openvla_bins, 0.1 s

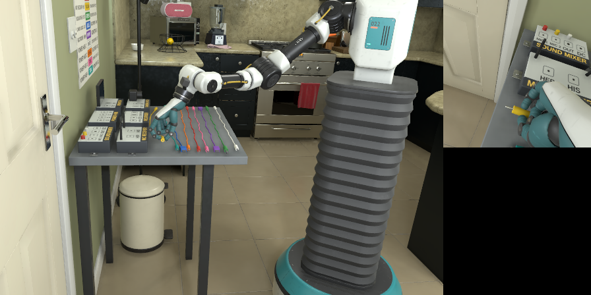R -171 -27 1335, 15 99 3, -99 15 2, 0, tips 10 61 113, 16 82 108, 6 46 74, -10 41 66, -22 39 60. Base. Camera 1338, 6 -94 -34

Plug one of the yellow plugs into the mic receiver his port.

128 133 129 132 127 130 0 128 128 128 128 128 128 128 128 128 128 128 128 128 128 128 128 128 128
